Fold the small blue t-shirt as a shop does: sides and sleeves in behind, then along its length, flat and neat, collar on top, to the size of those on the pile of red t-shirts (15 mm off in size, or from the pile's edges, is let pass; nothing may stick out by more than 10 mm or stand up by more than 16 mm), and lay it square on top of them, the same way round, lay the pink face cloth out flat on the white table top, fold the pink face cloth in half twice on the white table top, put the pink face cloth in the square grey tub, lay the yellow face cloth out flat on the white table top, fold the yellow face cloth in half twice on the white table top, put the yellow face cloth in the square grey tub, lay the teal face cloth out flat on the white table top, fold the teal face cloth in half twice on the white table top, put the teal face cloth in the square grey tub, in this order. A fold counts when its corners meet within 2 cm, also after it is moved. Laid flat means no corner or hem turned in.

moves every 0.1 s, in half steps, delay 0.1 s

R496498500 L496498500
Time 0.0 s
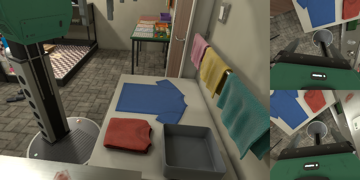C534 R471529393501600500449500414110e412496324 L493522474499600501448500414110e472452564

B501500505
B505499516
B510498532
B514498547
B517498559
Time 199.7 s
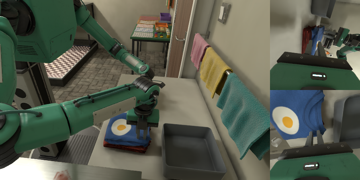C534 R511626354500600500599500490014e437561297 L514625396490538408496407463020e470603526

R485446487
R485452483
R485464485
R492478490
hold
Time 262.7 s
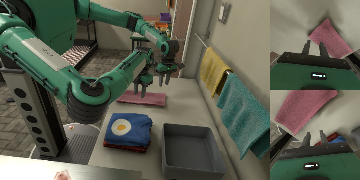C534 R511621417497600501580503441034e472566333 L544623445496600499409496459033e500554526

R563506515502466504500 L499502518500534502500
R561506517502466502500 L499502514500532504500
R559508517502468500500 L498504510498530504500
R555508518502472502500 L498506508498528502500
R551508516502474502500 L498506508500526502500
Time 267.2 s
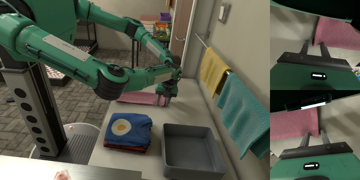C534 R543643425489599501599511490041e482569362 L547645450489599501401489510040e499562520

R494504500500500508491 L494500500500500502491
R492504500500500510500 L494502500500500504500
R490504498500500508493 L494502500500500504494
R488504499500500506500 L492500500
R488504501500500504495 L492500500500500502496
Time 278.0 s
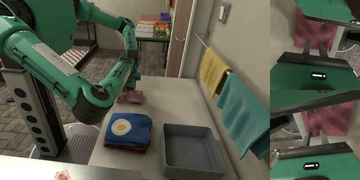C534 R487640432491600501599509490035e471577342 L497641451497596474401500510028e484567554

hold
R502502498500500502493
R504502498500500502490
R506500498500500502490
R504500500500500502490
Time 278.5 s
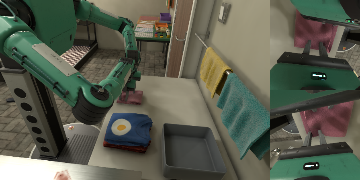C534 R488640432491600501599509490025e471577342 L497641450497596474401500511028e484567554

R506500500500500502500
R506502498500500504496
R506500498500500506500
R504500498500500506494
R506502498500500504494
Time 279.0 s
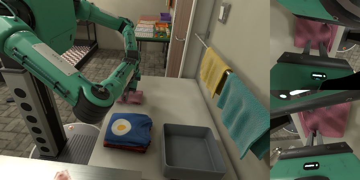C534 R490640432487599501599513490005e471577342 L497641450497596474401500511028e484567554

R506504498
hold
hold
hold
R498498498500500492500
R494494498499500482500
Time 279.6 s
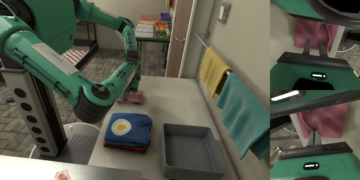C534 R491640432486599501598514490004e471577343 L497641450497596474401500511028e484567554

R492492498497500474500
R490492498497500470500
R488492499496500466500
R486494499496500464500e500496498
R486496501496500464500
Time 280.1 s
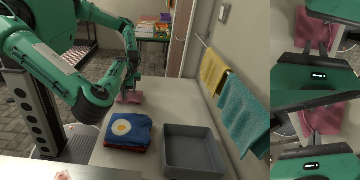C534 R490639432506600499599494490004e471576341 L497641450497596474401500511028e484567554

R486496501497500468500
R486498501497500472500
R488498501497500478500
R492500498499500488500
R498498498500500496500
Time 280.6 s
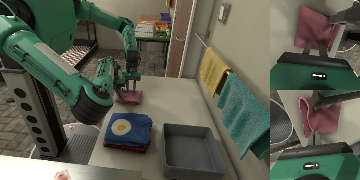C534 R486638432535593496593464490004e470578342 L497641450497596474401500511028e484567554

hold
hold
R498500500
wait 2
R498502500
hold
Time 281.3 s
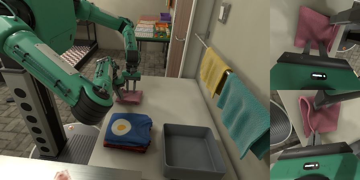C534 R486638432537593496592463490004e470578342 L497641450497596474401500511028e484567554

hold
hold
R496498498500500498500
R492496498500500496500
R486496499500500496500
R484494499500500494500
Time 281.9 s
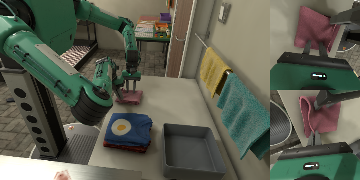C534 R486638432538592496592461490004e470578342 L497641450497596474401500511028e484567554

R486494499500500494500
R490496500500500496500
R494498500
hold
hold
